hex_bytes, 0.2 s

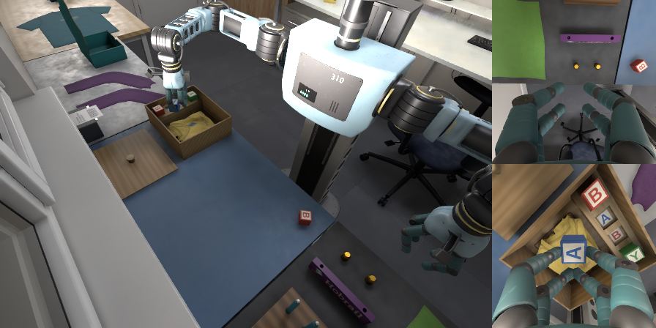R -214 579 739, 0 100 0, -1 0 100, 28, tips 19 -22 130, 19 22 131, -19 4 131, -19 -7 131. L 376 494 185, -1 100 0, -65 0 76, 26, tips 19 21 131, 19 -21 131, -19 -21 131, -19 21 131. Base. Camera 716, 3 78 63, 100 -4 0

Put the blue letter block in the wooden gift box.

8B08BB8318028089B2E12800800800800800800800800800800800800800800800800800800C4F800800800800800800800800800800800800800800800
